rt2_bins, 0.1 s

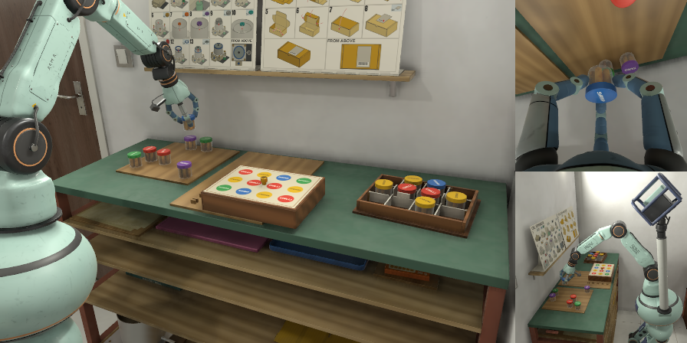R 614 15 151, 42 -5 -91, 67 69 27, 40, tips 0 -28 146, 24 13 146, -25 14 146. Base. Camera -565 -878 535, 82 44 -37, 46 -89 -5

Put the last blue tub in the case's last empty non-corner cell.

0 122 110 129 129 127 126 210 128 128 128 128 128 128 128 128 128 128 128 128
